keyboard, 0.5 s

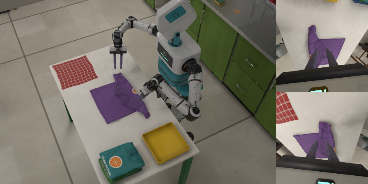R -167 1626 1602, -3 90 -43, 99 9 12, 35. L 12 1586 1260, -40 91 15, -73 -21 -65, 35. Base. Camera 2557, 0 77 64, 100 1 0

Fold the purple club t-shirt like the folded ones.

R> d11 r19 s36 i1 q6 j4
